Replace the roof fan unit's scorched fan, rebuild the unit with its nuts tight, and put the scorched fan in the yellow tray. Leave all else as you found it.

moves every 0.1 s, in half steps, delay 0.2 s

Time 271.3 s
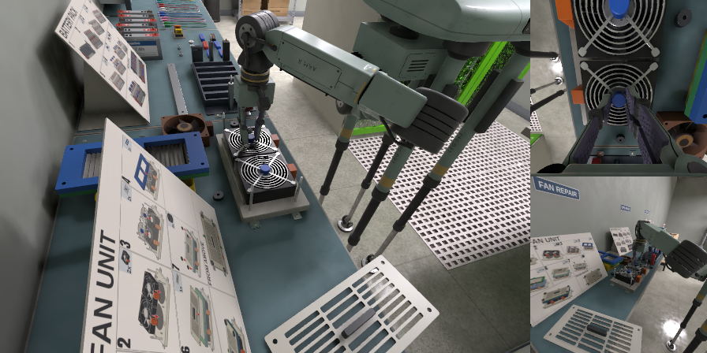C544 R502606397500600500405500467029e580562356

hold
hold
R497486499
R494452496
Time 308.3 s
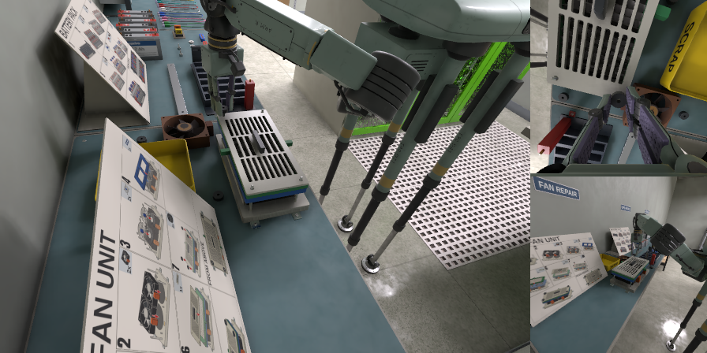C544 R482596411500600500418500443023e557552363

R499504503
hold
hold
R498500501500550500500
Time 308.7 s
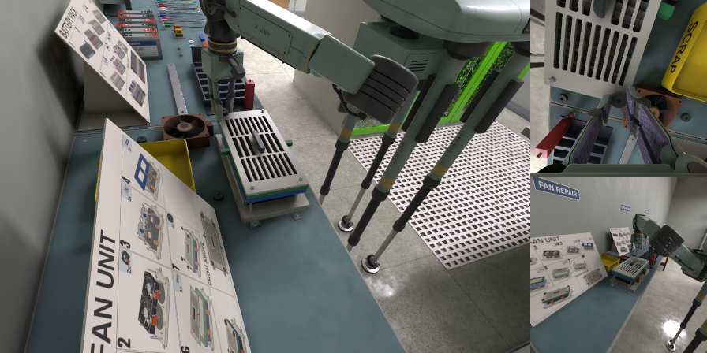C544 R482597411500600500418500443023e557553363

R499500498500600500500
R499500498501624502500e470562480
R497500499501626502500e474554485
R497500499500628500500e485530492
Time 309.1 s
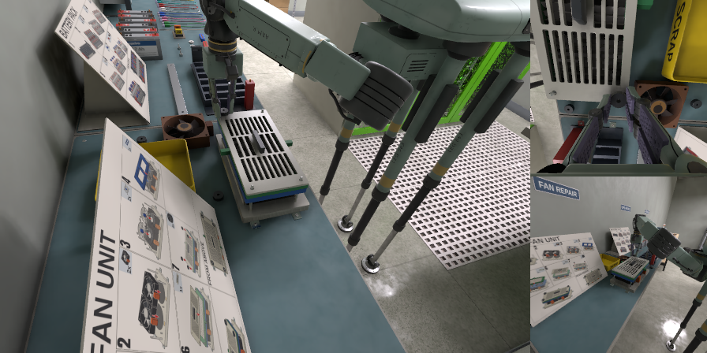C544 R482597411500600500401500483023e553560361

R497500499500628500500e500500500
R497500499500630500500e499502498
R496500499500628500500e498500501
R496500499500630500500e501496502
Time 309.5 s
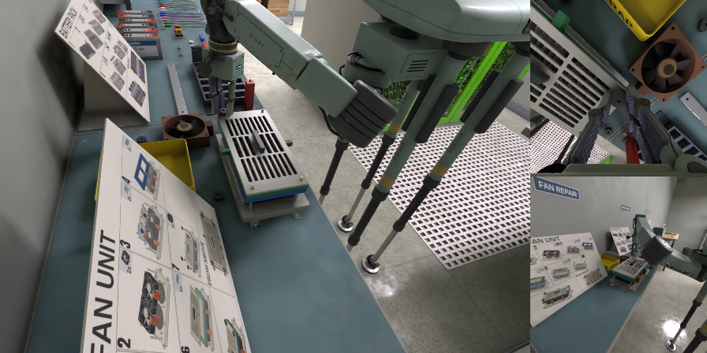C544 R483597411500600500424500566023e552563360

R496500499501628502500e498504501
R496500499501630502500e500502500
R496500501501626502500e501496502
R494500502501630502500e497502499
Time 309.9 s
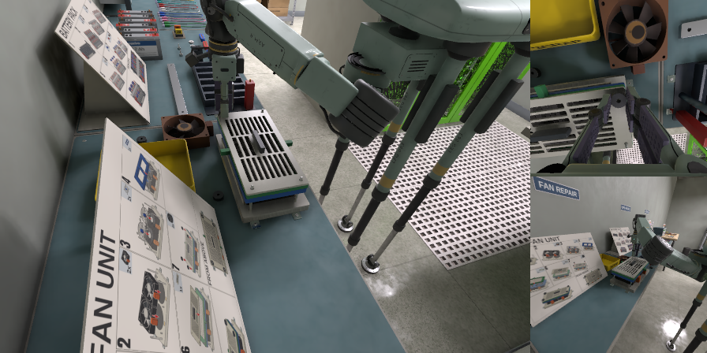C544 R483597411500600500504500600023e552564360

R494500502501628502500e498500501
R494500502501628502500e500498500
R497500503501628502500e498502501
R497500503500630500500e498500501
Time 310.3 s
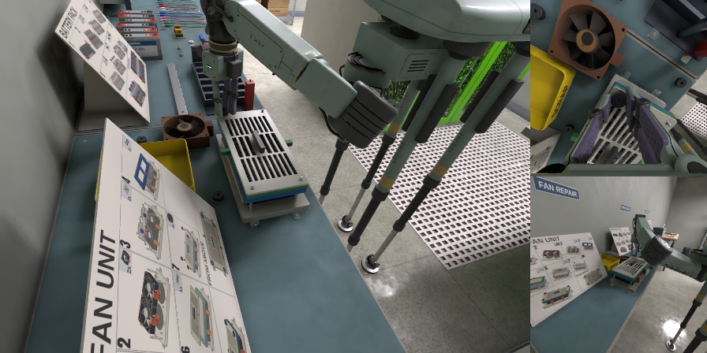C544 R483597410500600500580500560023e552563360

R497500503502628499500e498500501
R497502503502628499500e500500500
R497502503502628499500e500500500
R499502504500630500500e497506499
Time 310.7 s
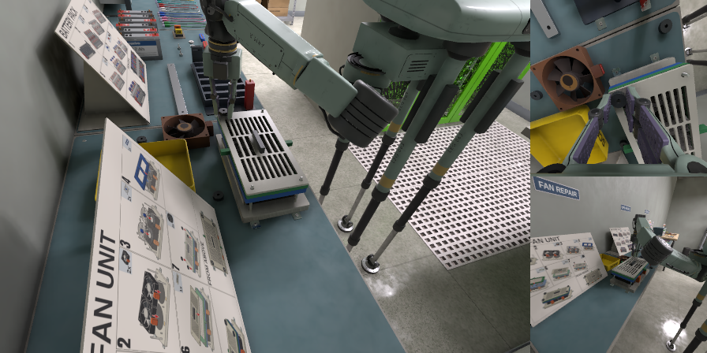C544 R482597410500600499597500475023e552564360

R499502504500628500500e500500500
R499502503500628500500e500500500
R499502503500630500500e497504499
R501502502500628500500
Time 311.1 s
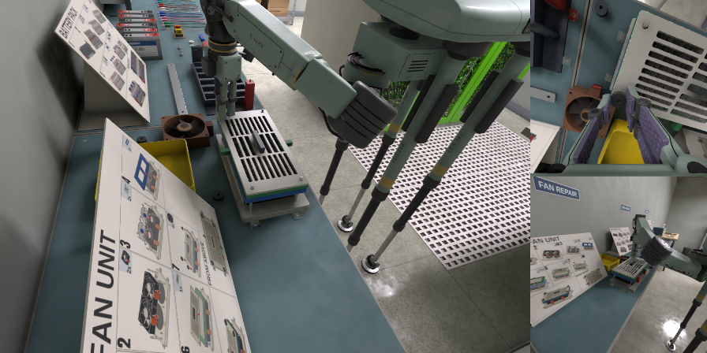C544 R482598411500600500542500409023e552564360

R501502502500620500500e493514498
R501502502500580500500e501496502
hold
R500502500500506500500
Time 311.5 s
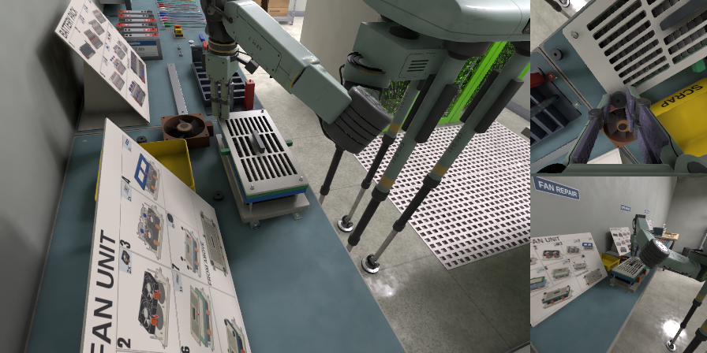C544 R482598411500600500459500409023e551566359

hold
hold
R500502500500450500510
R500502500500400500509e523456511
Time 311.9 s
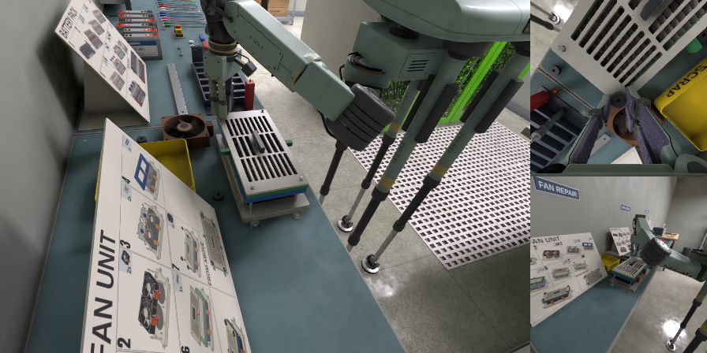C544 R482598411500600500453500412023e551565359

R500500500500374500500
R500498500500372500500e521458512
R500498500502374499500e511478507
R500500500502372499500e504494501
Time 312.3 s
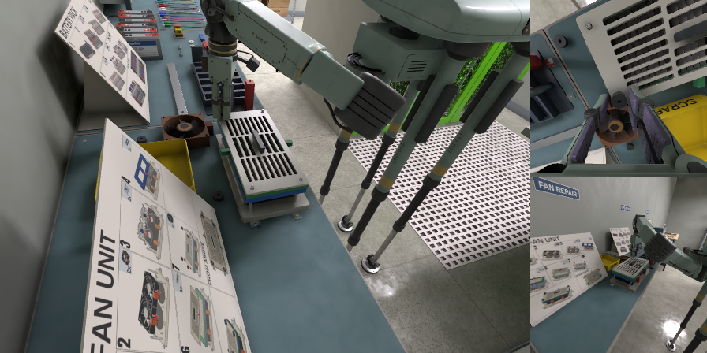C544 R482598411500600499517500401032e555557362

R500500500500370500500e503496501
R500500500500374500500e503492503
R500500500500374500500e503498501
R499500498500376500500e499504498
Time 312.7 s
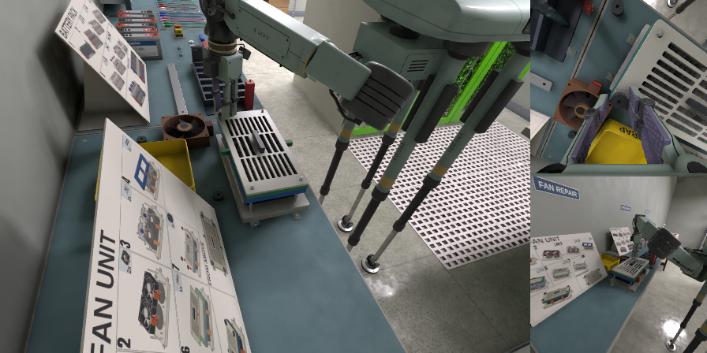C544 R482598411500600500588500453032e556555362

R500500500500376500500e500500500
R500500500500374500500e500500500
R500500500500374500500e497504499
R500500500500374500500e499502498
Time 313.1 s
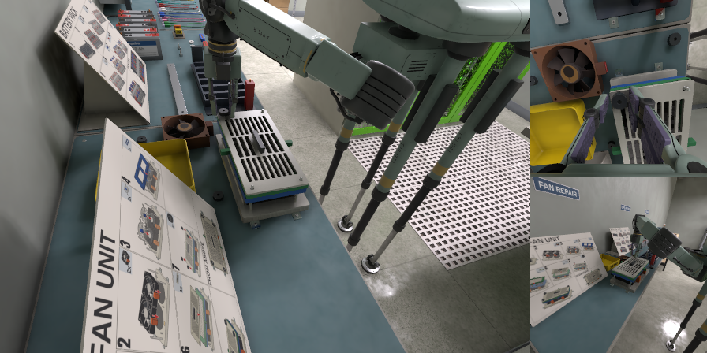C544 R482598411500600500592500538032e556555362

R500500500500374500500e500498500
R500500500500372500500e501504497
R500500500500372500500e499504498
R500500500500374500500e501498502
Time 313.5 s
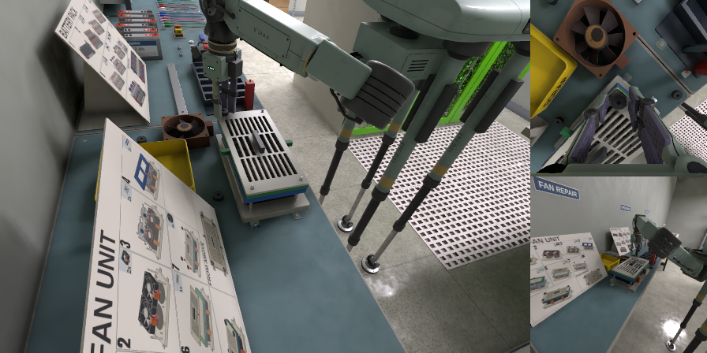C544 R482598411500600500528500596032e556555362

R500498500500372500500e500500500
R500500500500376500500e497504499
R500500500500372500500e500500500
R500500500500372500500e500500500
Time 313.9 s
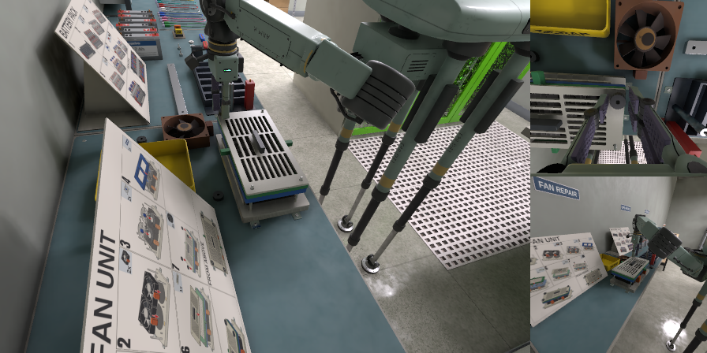C544 R482597411500600500444500583032e556556362

R500500500500372500500e497504499
R500500500500372500500e503492503
R500500500500374500500e509480508
R500498500500380500500e511480507
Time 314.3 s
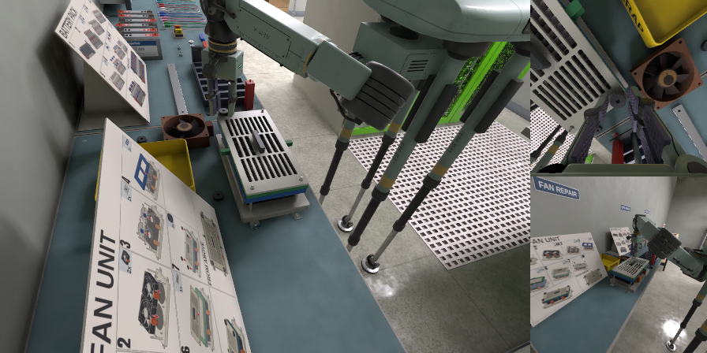C544 R482598411500600500400500508032e556555362

R500500500502422499500
hold
R500500500500494500500
hold
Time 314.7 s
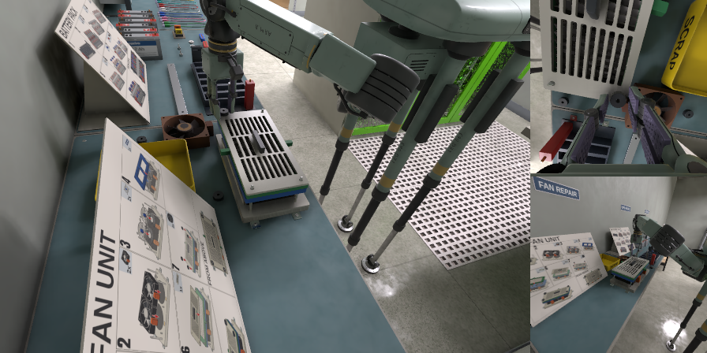C544 R482598411500600500418500443032e557552363

hold
R500500500500550500487
R500500500500600500500e475552481
R500502500500624500500
